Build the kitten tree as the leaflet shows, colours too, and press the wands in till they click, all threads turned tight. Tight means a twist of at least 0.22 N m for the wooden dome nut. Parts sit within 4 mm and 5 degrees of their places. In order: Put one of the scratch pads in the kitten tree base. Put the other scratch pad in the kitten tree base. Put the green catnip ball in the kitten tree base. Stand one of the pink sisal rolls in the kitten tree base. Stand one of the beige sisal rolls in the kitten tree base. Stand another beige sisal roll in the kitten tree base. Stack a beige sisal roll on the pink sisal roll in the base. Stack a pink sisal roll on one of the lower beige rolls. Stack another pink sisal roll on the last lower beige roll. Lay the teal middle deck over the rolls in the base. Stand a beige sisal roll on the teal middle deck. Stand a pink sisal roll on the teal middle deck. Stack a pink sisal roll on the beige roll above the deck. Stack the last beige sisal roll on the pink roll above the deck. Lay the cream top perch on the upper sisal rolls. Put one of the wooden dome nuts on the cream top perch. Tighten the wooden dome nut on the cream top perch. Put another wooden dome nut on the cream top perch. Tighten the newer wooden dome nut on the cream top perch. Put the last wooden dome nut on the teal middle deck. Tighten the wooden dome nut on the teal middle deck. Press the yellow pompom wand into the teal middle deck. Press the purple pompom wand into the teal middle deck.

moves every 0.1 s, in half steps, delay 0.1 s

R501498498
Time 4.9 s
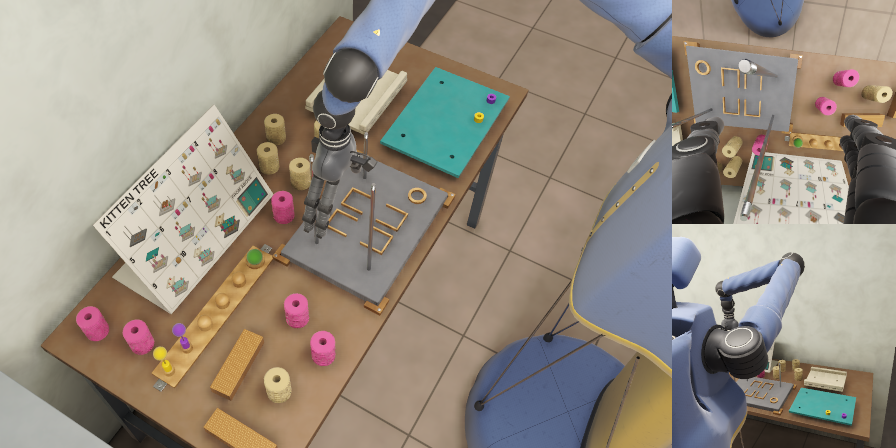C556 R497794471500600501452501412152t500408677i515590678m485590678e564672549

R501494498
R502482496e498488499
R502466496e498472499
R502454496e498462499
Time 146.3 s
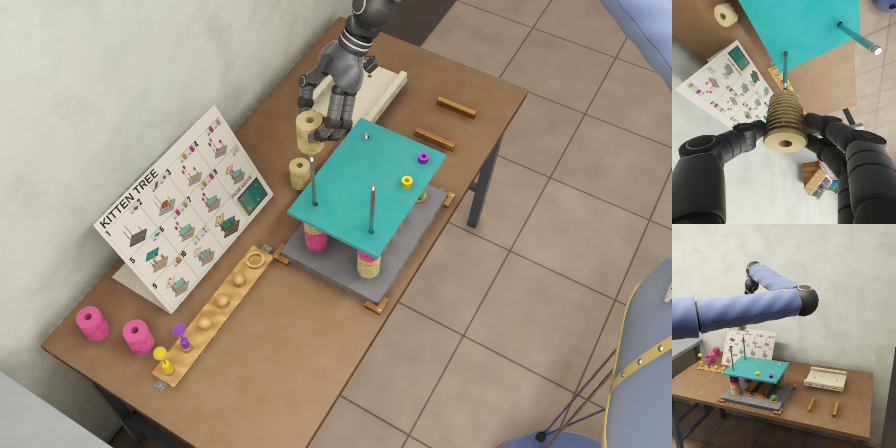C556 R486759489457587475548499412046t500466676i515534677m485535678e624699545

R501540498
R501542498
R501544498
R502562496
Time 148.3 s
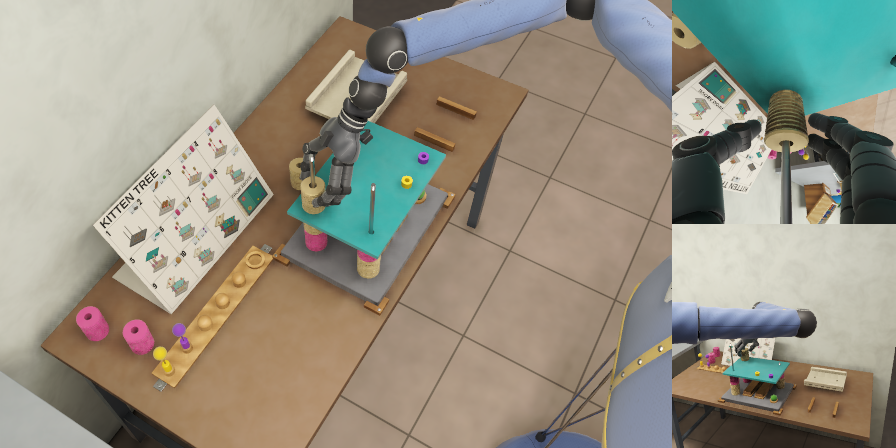C556 R486811489457587474548498412063t500457676i515543678m485543678e626721543

R502496496
R503494497
R508482502
R517466506
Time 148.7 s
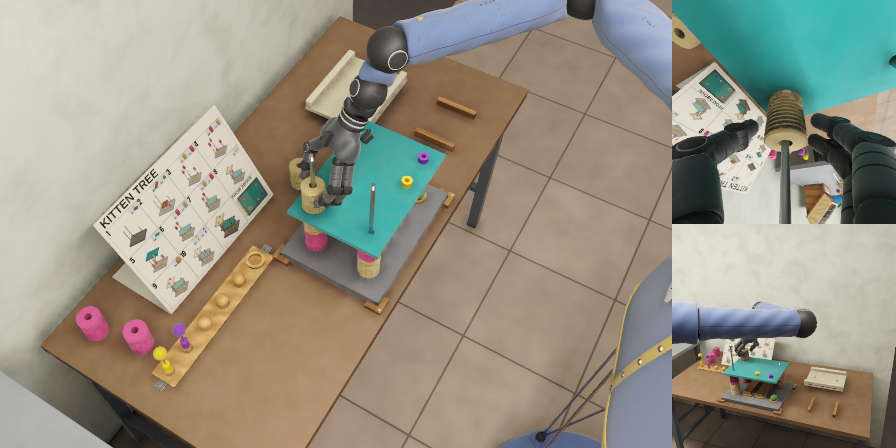C556 R486810489457587474548498412067t500455676i515544678m485544678e626721543

R527446512e526472510
R533428515
R525410512
R515402505
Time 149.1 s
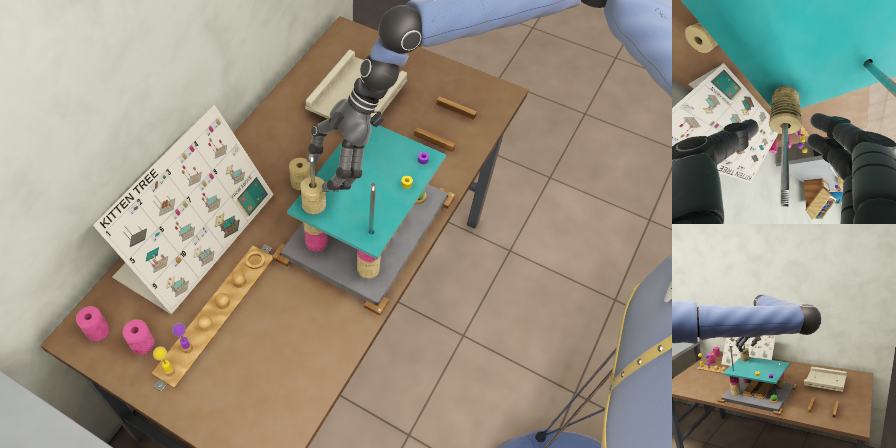C556 R492798492457586475548498412067t500455676i515544678m485544678e632716545

R503394497
R494392493e488458501
R493402492501500498500e485460500
R493412492e486470498
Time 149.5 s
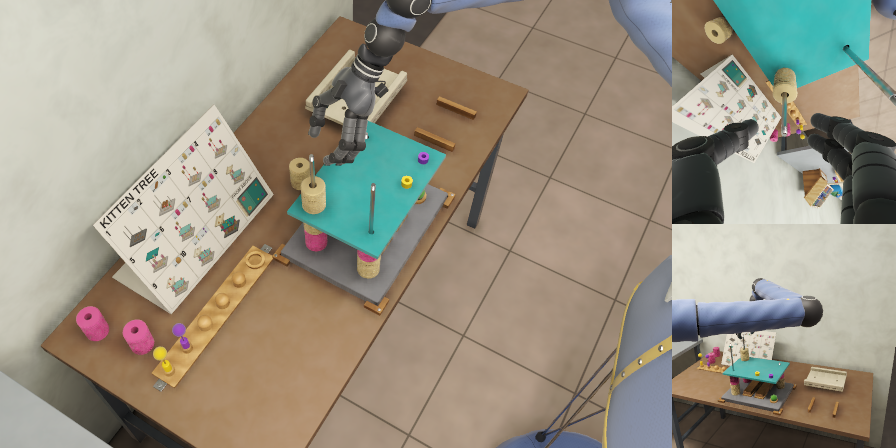C556 R492776493456586475548498412067t500455676i515544678m485544678e633707546

R497434492500500500500e489478499
R498454495
R501478498
hold
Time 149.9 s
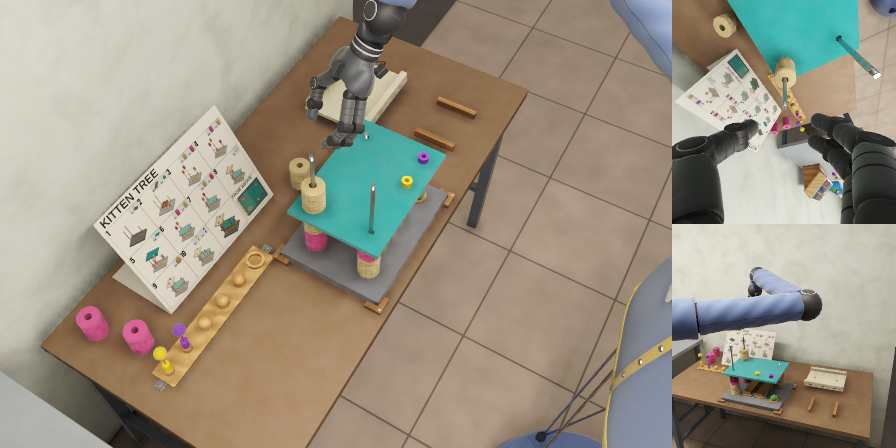C556 R491763492456586475547498412067t500455676i515544678m485544678e631702546

hold
hold
hold
B501504497
B504511493
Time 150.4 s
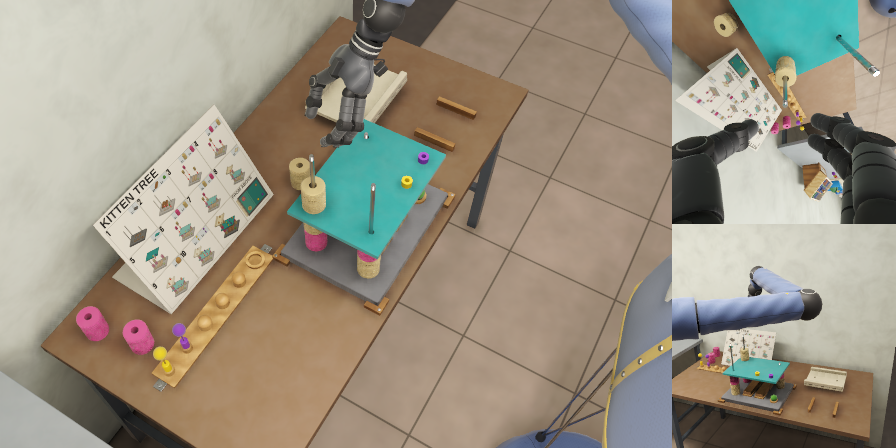C556 R491763492456586475547498412067t500455676i515544678m485544678e631701546

B507519488
B509527483
B512534478
B514541474
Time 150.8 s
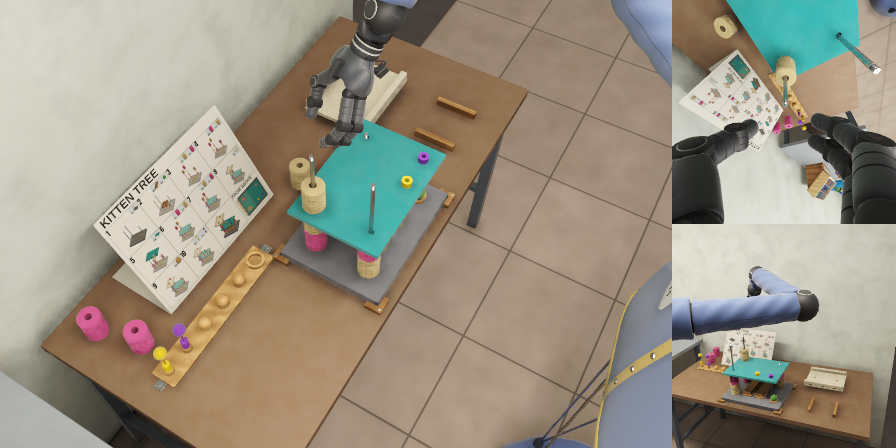C556 R491763492455586476544498410067t500455676i515544678m485544678e632701540

B516547470
B519553467
B521557464
B522561461
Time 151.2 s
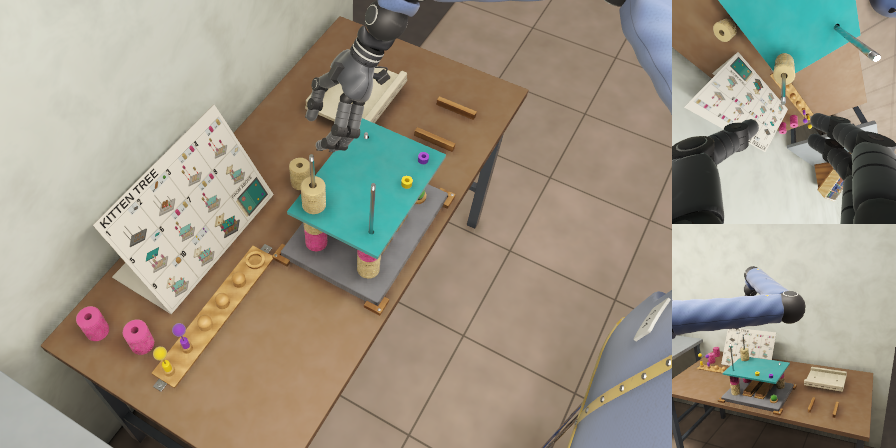C556 R490763489453586480536498407067t500455676i515544678m485544678e635701526

B522563460
B523565459
B524565458
B524566458
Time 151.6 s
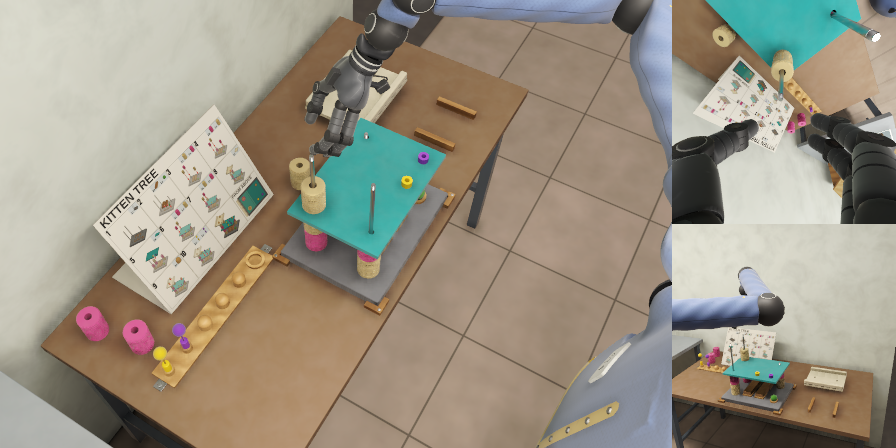C556 R488763487451586486525498403067t500455676i515544678m485544678e637701505

B524564459
B523562460
B521559463
B519555465
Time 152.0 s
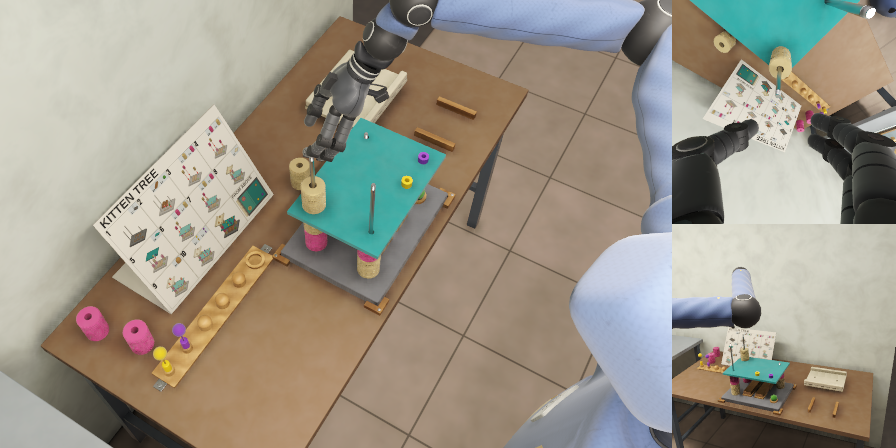C556 R487763485450586492512498401067t500455676i515544678m485544678e637701484

B517548469
B515543473
B513537476
B511530481
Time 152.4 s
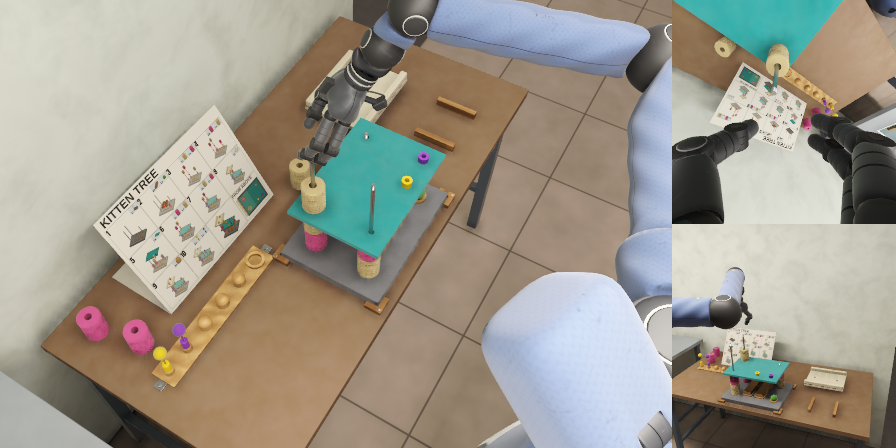C556 R485763483450586497502498400067t500455676i515544678m485544678e635701468

B508523486
B505515491
B502507496
hold
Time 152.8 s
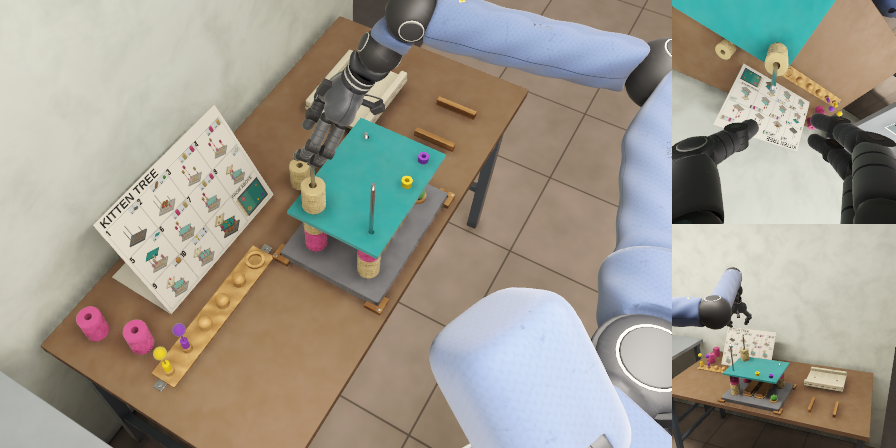C556 R484763482450586499498498400067t500455676i515544678m485544678e633701460

hold
hold
hold
hold
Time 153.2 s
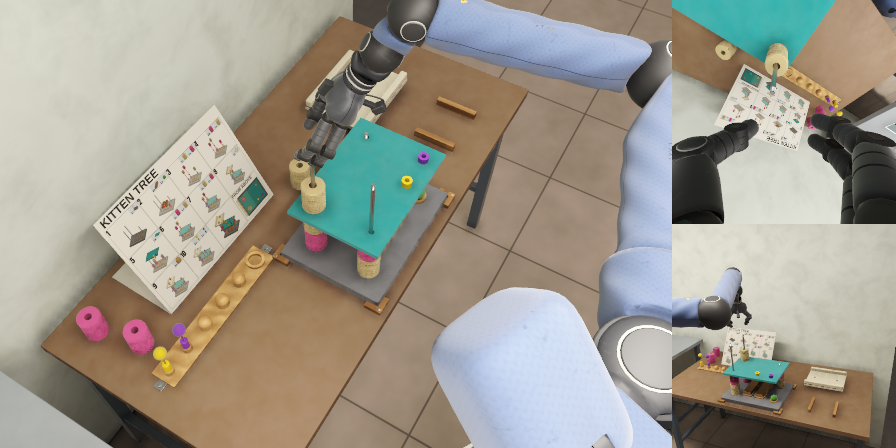C556 R485763482449586500498498400067t500455676i515544678m485544678e633701460

hold
hold
hold
R487506490t500497500i500502500m500503500
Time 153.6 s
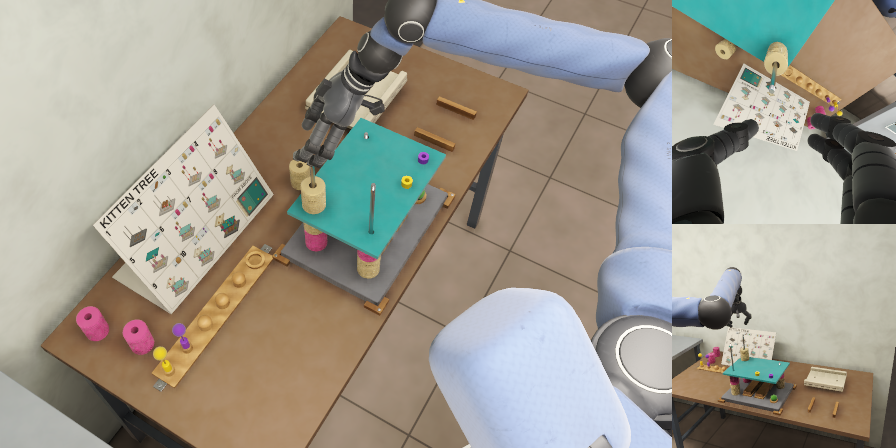C556 R484763482450586500498498400067t500455676i515544678m485544678e632701460

R472520480500502500500
R451536469500504500500m500502500
R433546463502506501500
R423552461503506499500
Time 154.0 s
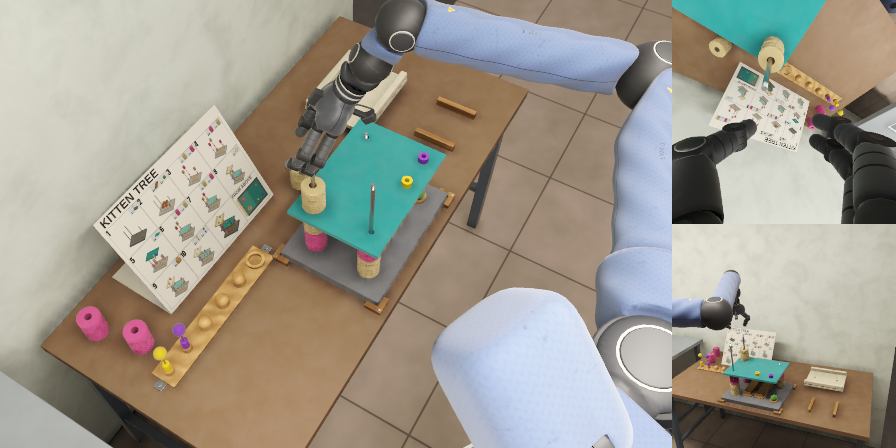C556 R478768479450586500496498400071t500452676i515546678m485546678e627704462

R419552461500506500500
R416550462500508500500e423526513
R416548464502508501500e423526511
R415544465502508501500e422528508
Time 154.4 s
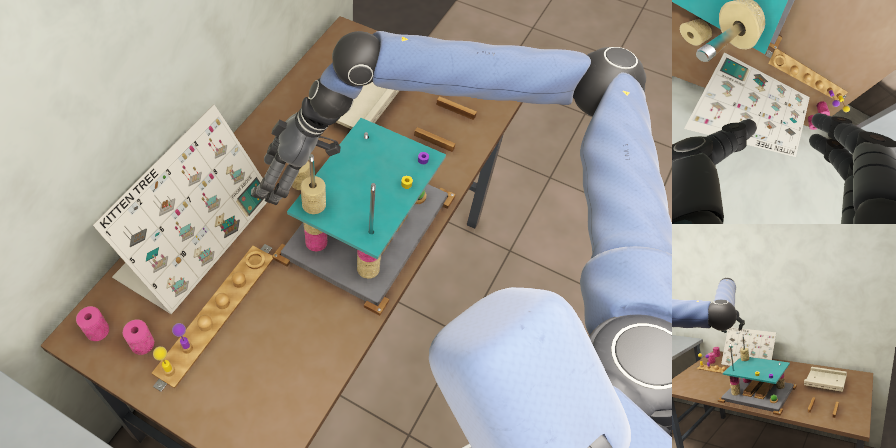C556 R461780471450587503491498400071t500452676i515546677m485546678e611710465

R413544465502508501500
R414542463502510501500
R412540462502510501500
R413538460502508501500
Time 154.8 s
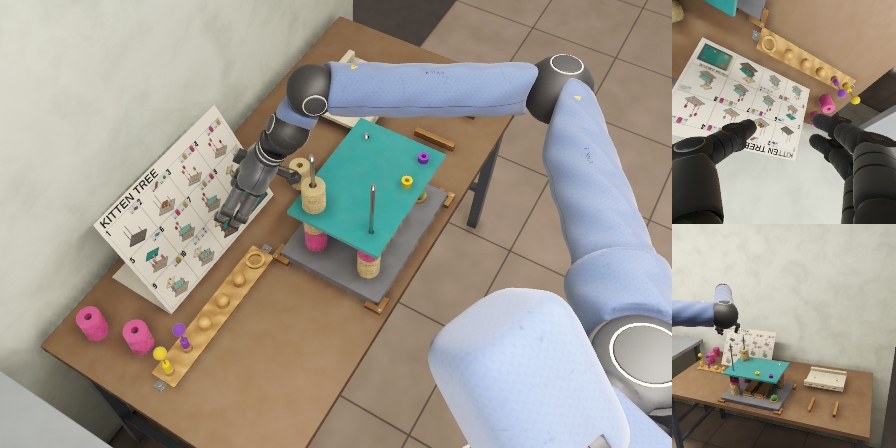C556 R442791464451587506485499401071t500452676i515546677m485546678e592716466

R412540457502508501500e411526492
R415542455502510501500
R421544453502510501500
R425548448502508501500
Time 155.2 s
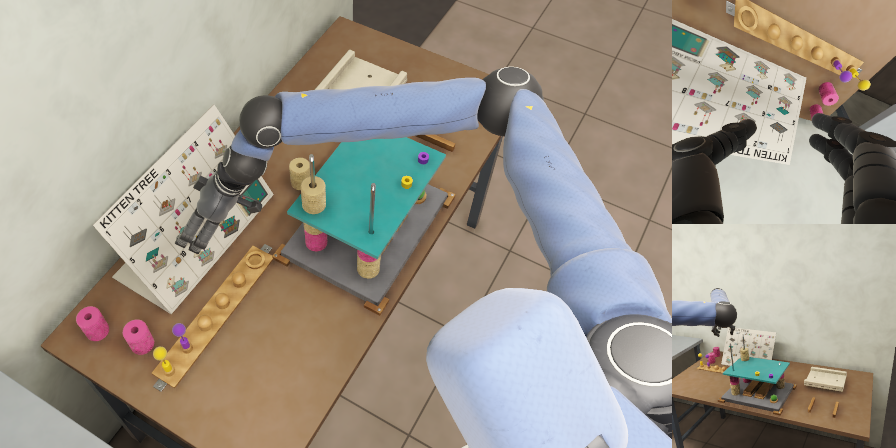C556 R422800456451587510478499402071t500452676i515546677m485546678e571721465

R430552446502508501500
R436558442502508501500
R446562440502508501500e437542474
R454570437502508501500e443544472
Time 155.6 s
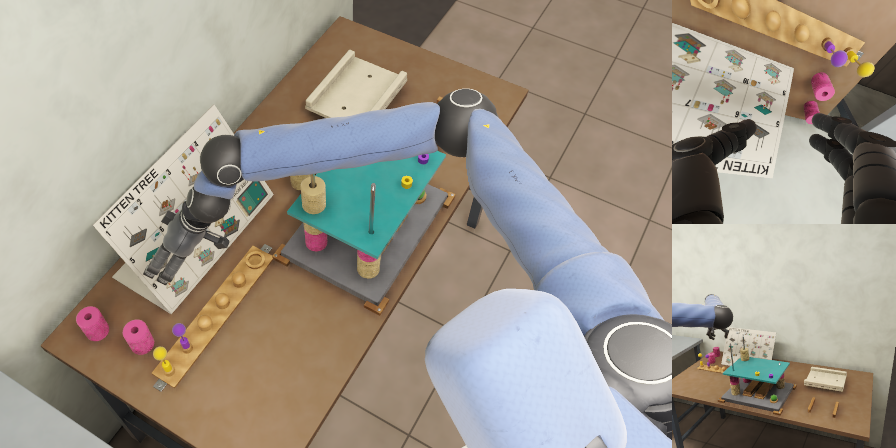C556 R407813444452587513473500404071t500452676i515546677m485546678e553730460

R458572437502508501500e446550469
R466574436500508500500e451554467
R469574438500508500500e456550467
R474570442502506501500e462548467
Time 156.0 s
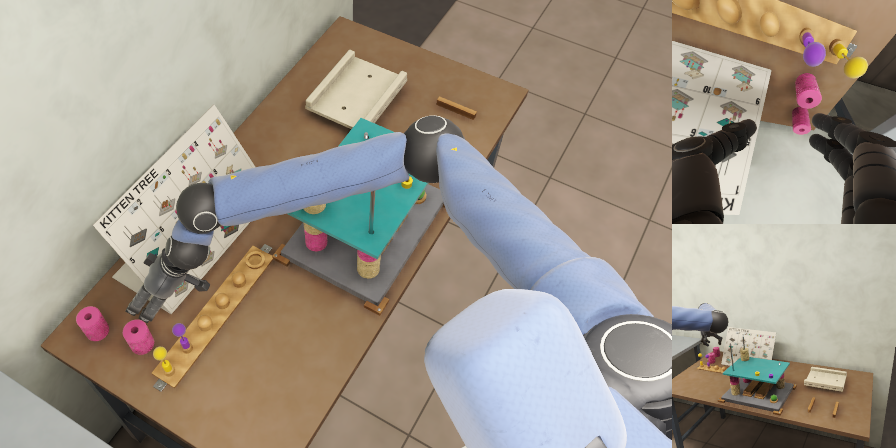C556 R397829431453587516467500406071t500452676i515546677m485546678e541740453

R479564449502504501500e469544471
R487544466e482532481
R493522481e492518490
R497514492e498510495
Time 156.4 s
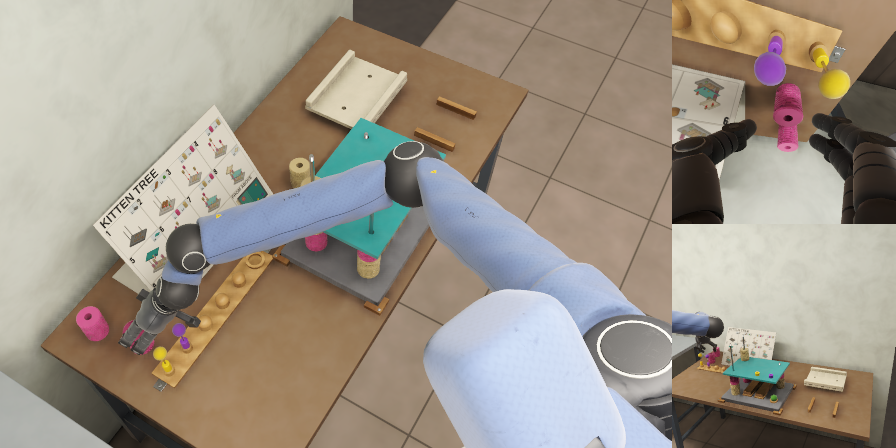C556 R392843421454587518464500407071t500452676i515546677m485546678e533748447

R498508495
hold
R500500496
R500498496
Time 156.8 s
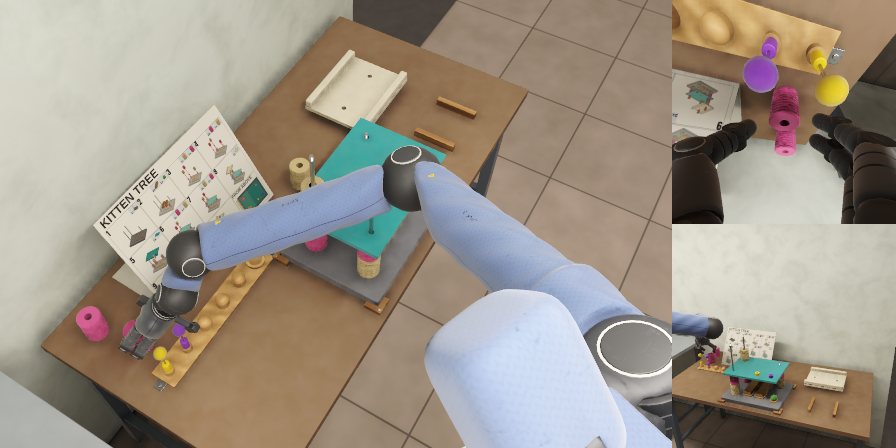C556 R392845420454587518464500407071t500452676i515546677m485546678e533750446

hold
hold
hold
R492512503
R483528508
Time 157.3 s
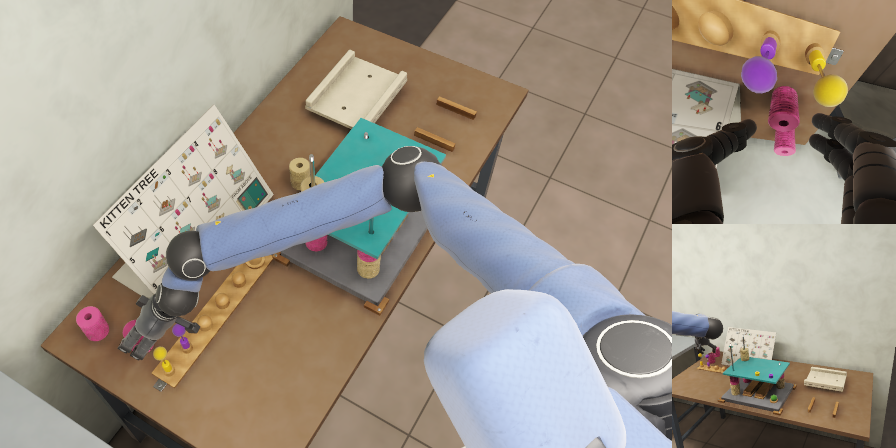C556 R392845420454587518464500407071t500452676i515546677m485546678e533750446

R477542507
R473546507t500504500i500496500m500496500
R477542507t500512500i500488500m500488500
R485530504m500488500
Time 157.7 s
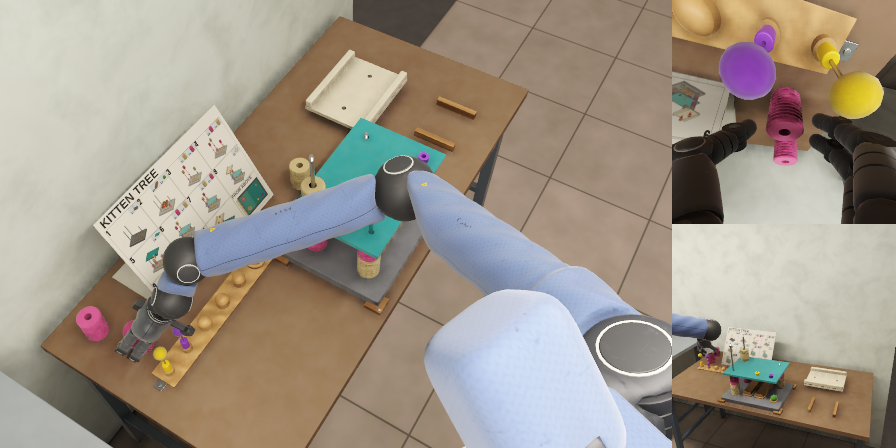C556 R387854422454587518464500407070t500453676i515545678m485546678e529754442

R493514501t500512500i500488500m500488500
Rt500503500i500498500m500498500
Rt500511497i500492498m500492498
Rt500522493i500484496m500484495
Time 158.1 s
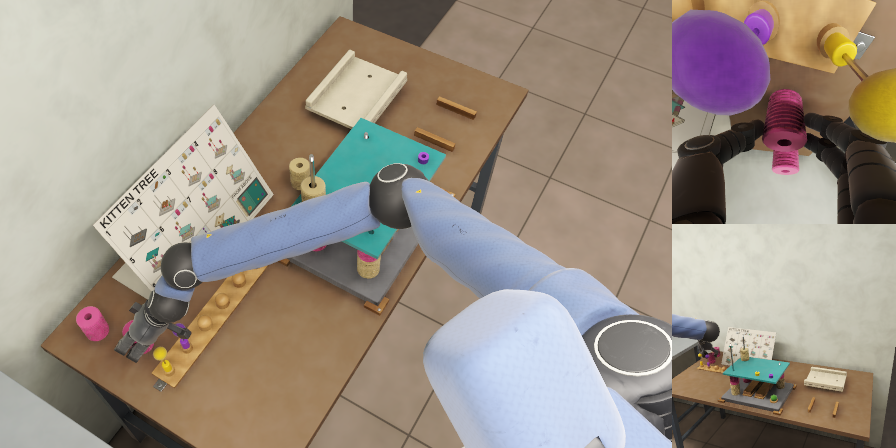C556 R385858423454587518464500407049t500463677i515535678m485535678e527756440

Rt500528490i500479494m500479494
Ri500479494
Rt500528491i500477494m500477494
hold
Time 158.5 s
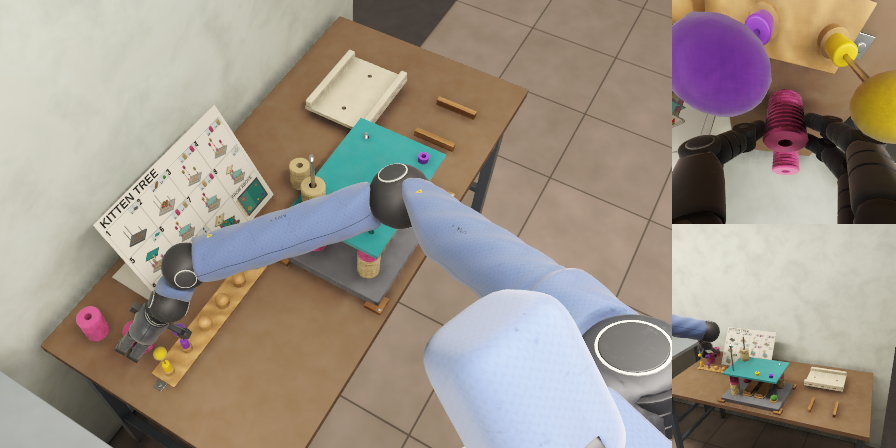C556 R385858423454587518464500407045t500466675i515534677m485534677e528756440

hold
R499480497
R501460498e500480509
R510432502e509468519
R524412505500502500500e520460529
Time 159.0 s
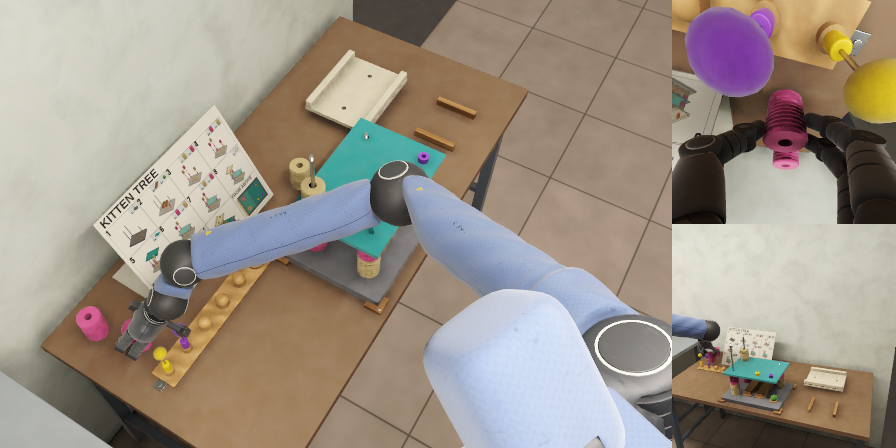C556 R385856423453587518464500407045t500466676i515534677m485534678e528753441

R542408510e536458536
R554412516
R566418519
R571422522
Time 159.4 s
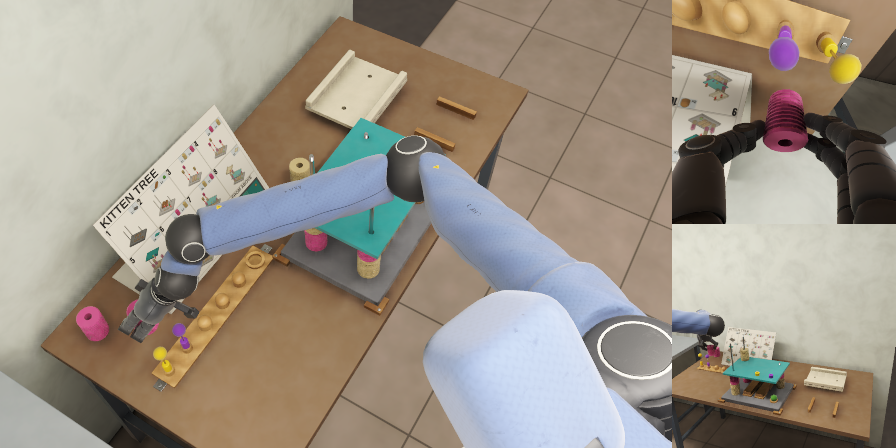C556 R394836426453586519463500407045t500466676i515534678m485534678e536745449

R575430523
R575430523e570460534
R576432522e571456532
R578432522
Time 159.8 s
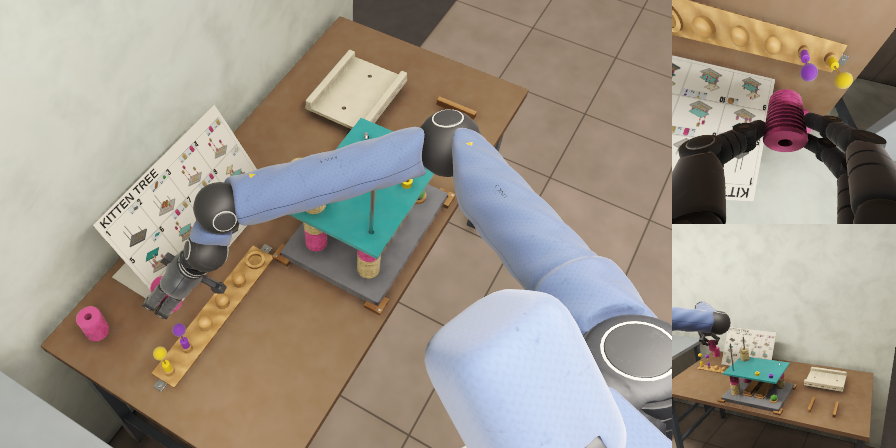C556 R410820431453586519463500407045t500466676i515534678m485534678e551736457

R578432522
R575430523
R573426523
R571424522
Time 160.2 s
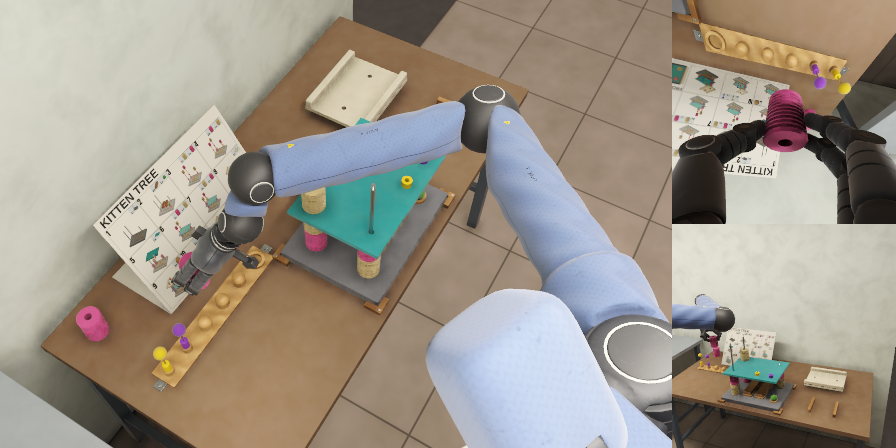C556 R427805437453586519463500407045t500466676i515534678m485533678e567728463

R570422521e572452515
R570422521e576452513
R570422521e575452510
R570424521
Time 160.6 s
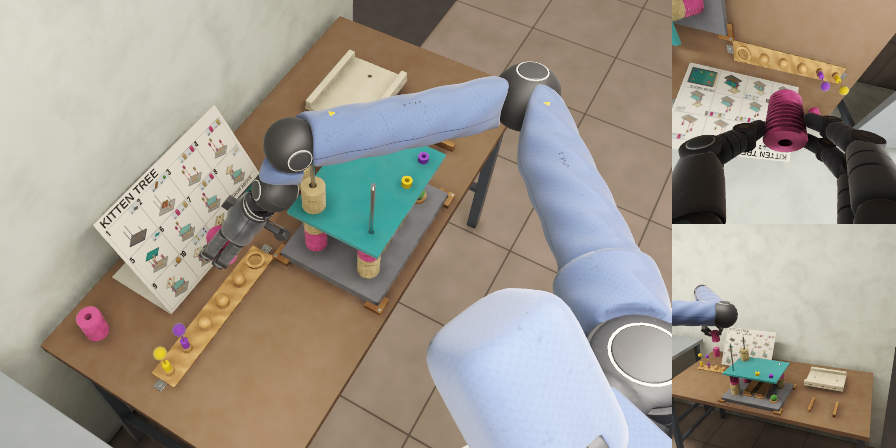C556 R443789442453586519463500407045t500466676i515534678m485533678e583717466

R571426522
R572426524498498499500
R577432524
R581434526
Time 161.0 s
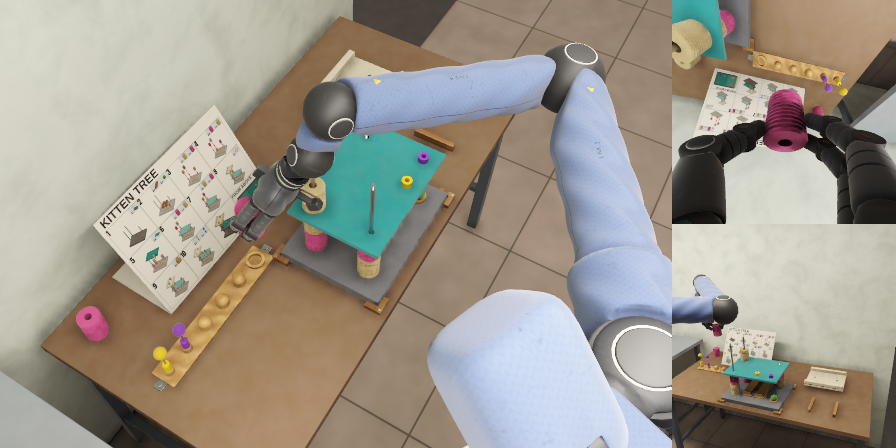C556 R457775447453586519463500407045t500466676i515534678m485533678e600708467

R583440525e593470485
R584446528e597472481
R588448529e599476475
R590454528e603478472
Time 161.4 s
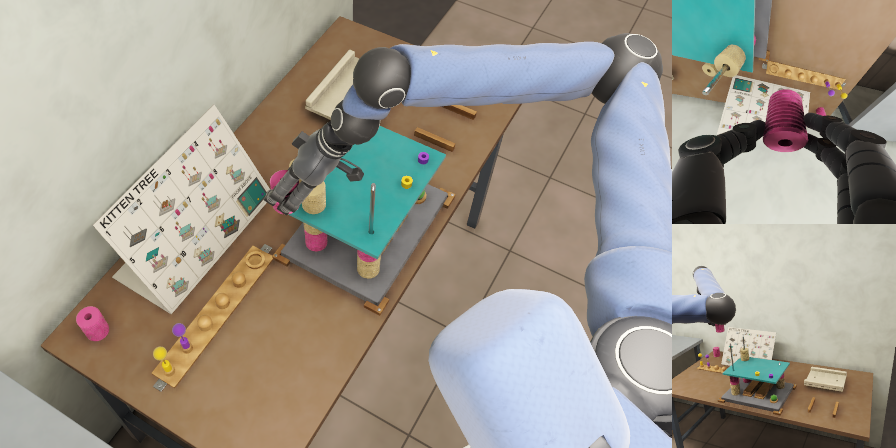C556 R477761454453586518464499407045t500466676i515534678m485533678e620701464

R592460529
R594464530
R596472531e608474451
R594484530e607478448
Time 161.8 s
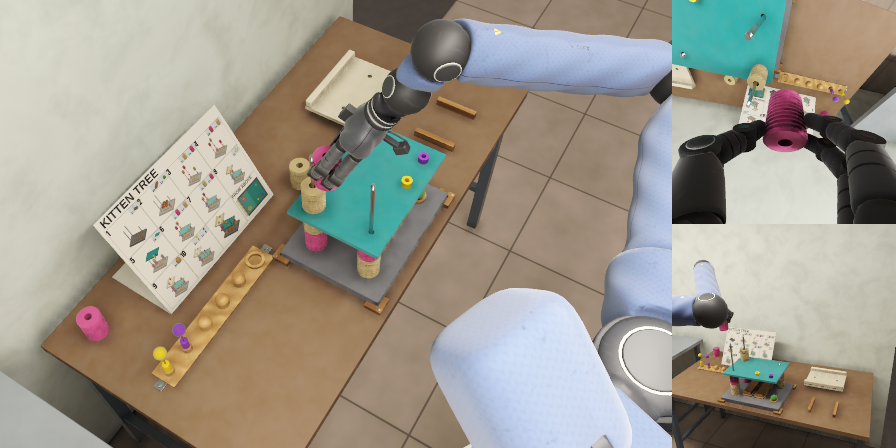C556 R498752461453586518464499407045t500466676i515534678m485533678e642698456

R583502525
R568524520
R536528512
R514520504
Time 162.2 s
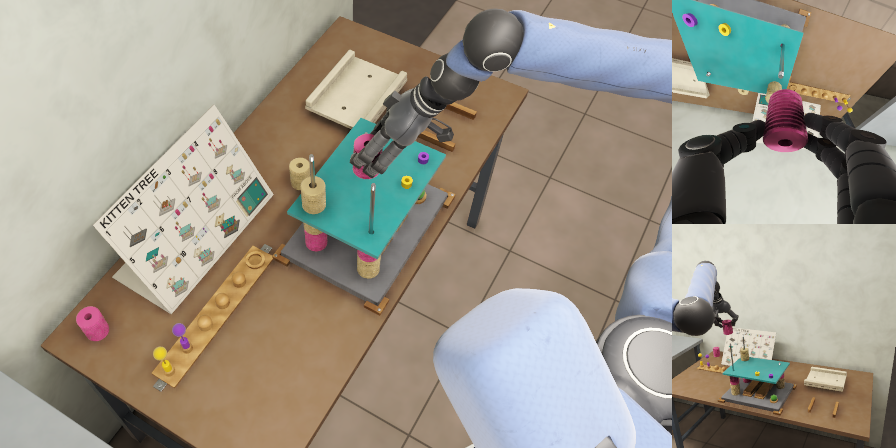C556 R516753467453586517464499407045t500466676i515534678m485533678e661696447

R501512498
R500506496
R500502496
hold
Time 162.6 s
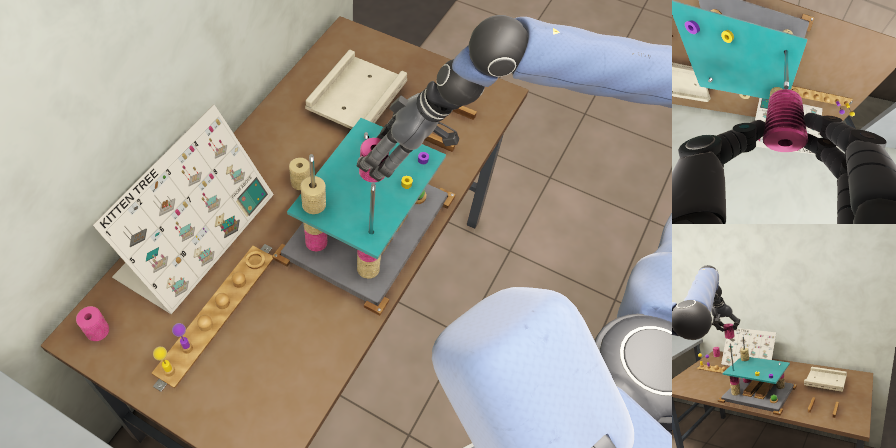C556 R518757468453587517464499407045t500466676i515534678m485533678e664697445

R502498496
hold
hold
hold
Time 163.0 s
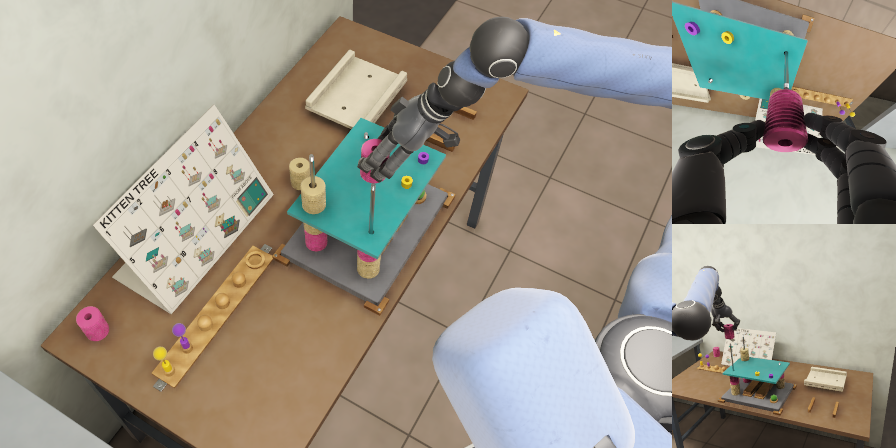C556 R518758468453587517464499407045t500466676i515534678m485533678e664697445

hold
R497510497499500497500
R497526497
R497538497499500497500
R500540496
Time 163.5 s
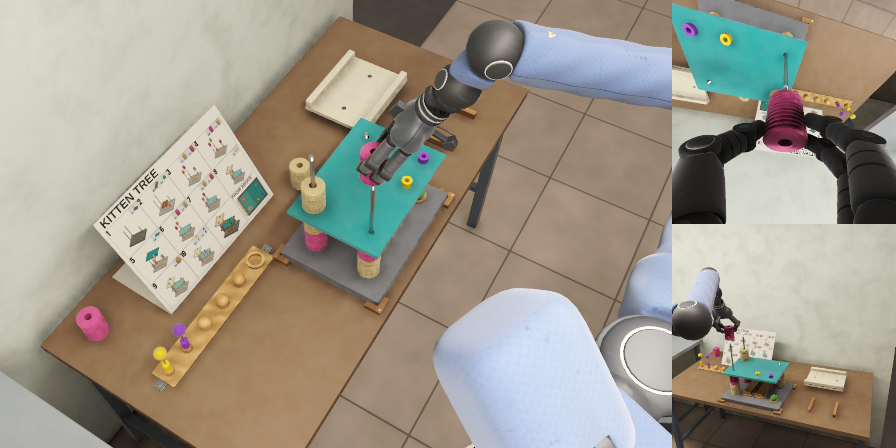C556 R518760468454587517464499407045t500466676i515534678m485533678e663698446

R500542496t500527491i500476493
R500546496
R500562496
R499578497e512520492
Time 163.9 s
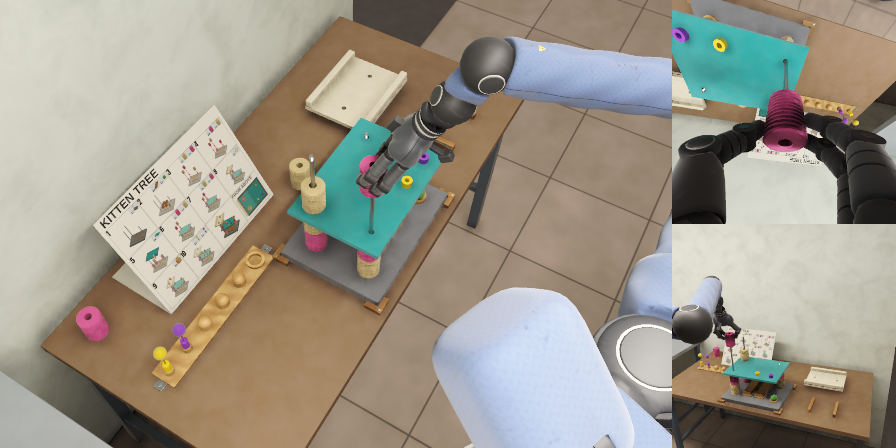C556 R518772468455588516464499407045t500466676i515534677m485533678e663701446

R499590497e510520493
R499590497
R499590497
R499586497
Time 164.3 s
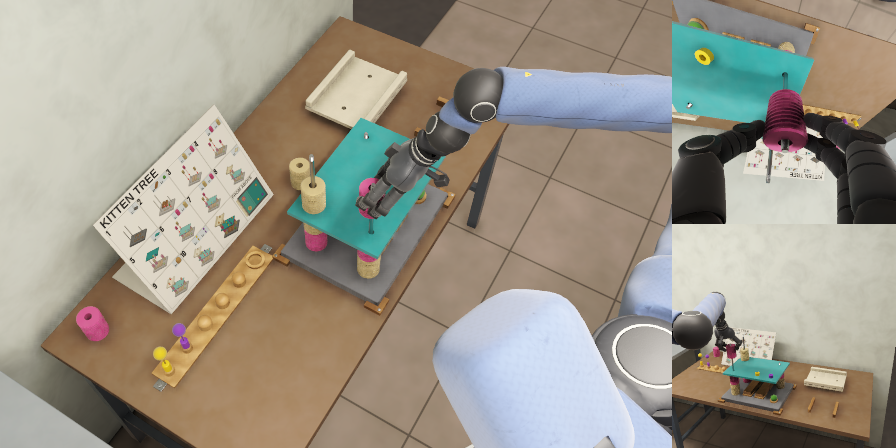C556 R518791468455588516464499407045t500466676i515534677m485533678e663706445

R499570497
R499552497t500521494i500482495m500483496
R500534496t500507499i500494499m500494499
R499522497t500499500i500501500m500501500
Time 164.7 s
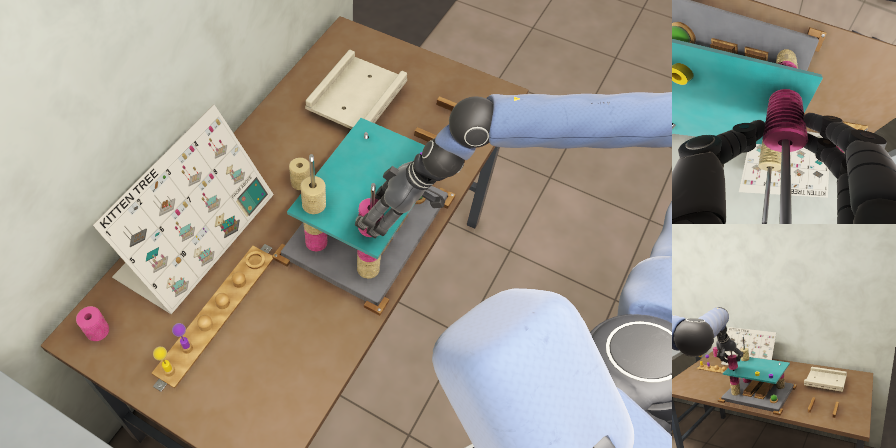C556 R518808468455588516464499407045t500466676i515534677m485533678e663712445

R499510497t500498500i500502500m500502500
Rt500497500i500503500m500503500
Rt500497500i500504500m500504500
Rt500492500i500508500m500508500
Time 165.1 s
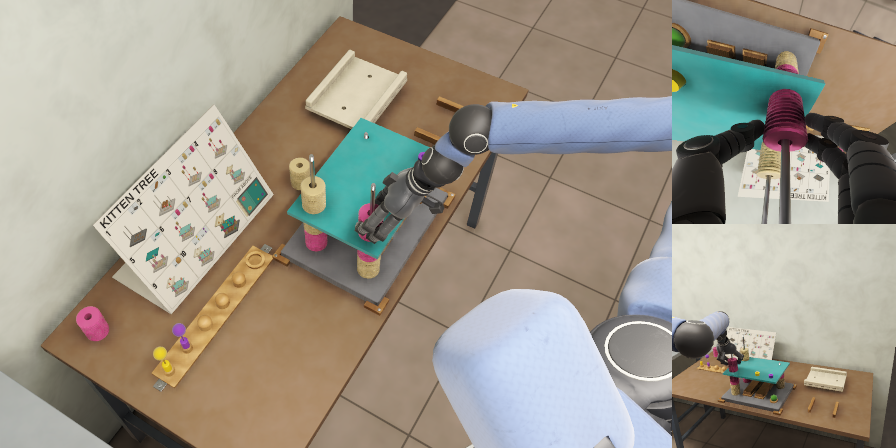C556 R518811468455588516464499407050t500463676i515536678m485536678e663713445

hold
Ri500504500
hold
hold
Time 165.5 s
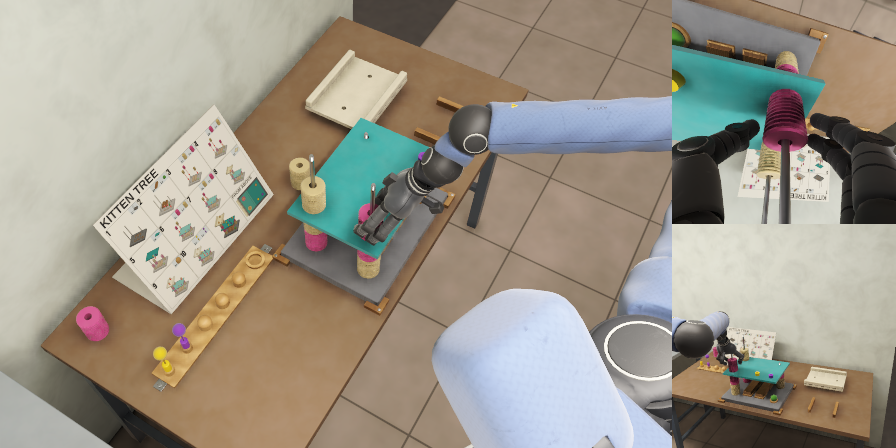C556 R518811468455588516464499407065t500456676i515544678m485543678e663713445

R507482494
R515466491
R521452488
R523448488t500497500i500503500m500503500
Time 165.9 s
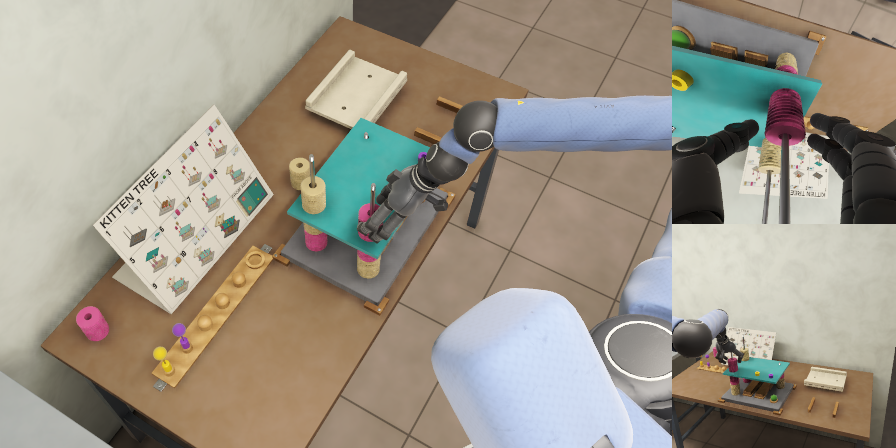C556 R520807467455588516464499407066t500455676i515544678m485544678e665712444

R508454493e510480493
R486462496
R455456502
R428448502
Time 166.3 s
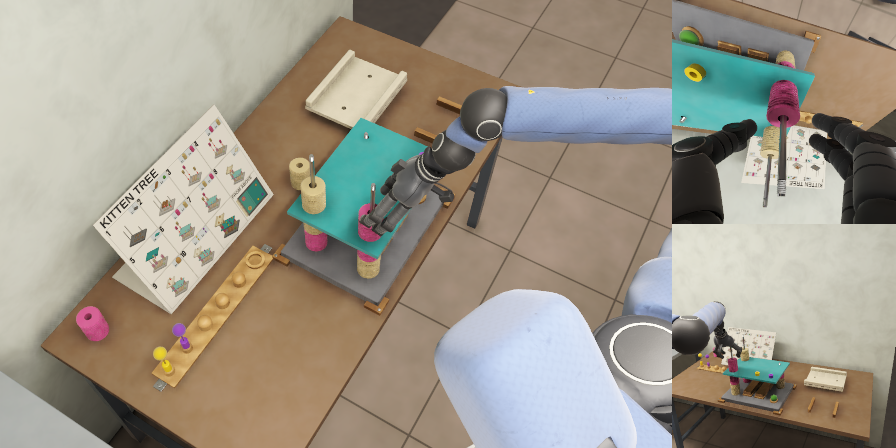C556 R520797466455588517464499407071t500453676i515546678m485546678e666708443

R411446501500498500500
R406448499
R403454495500498500500e409494544
R401462490501496498500e403492544
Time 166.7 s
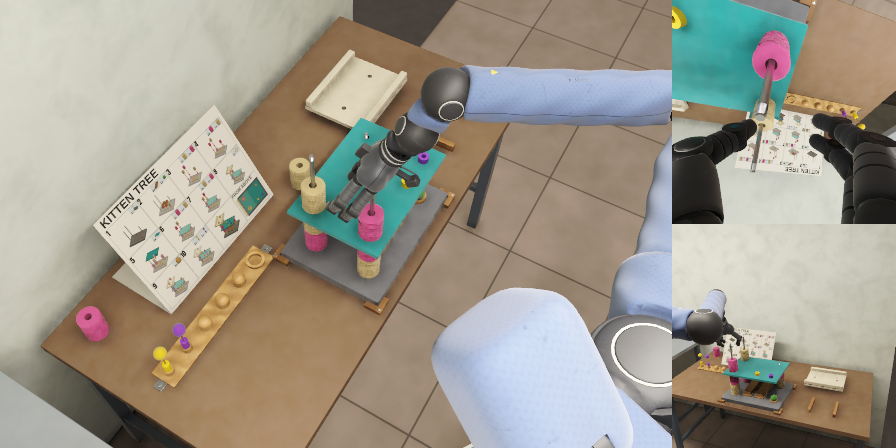C556 R503788467454587516465498406071t500453676i515546678m485546678e650708452

R400470487e405494540
R398478482500498500500
R399490476502498501500
R400502469502498501500
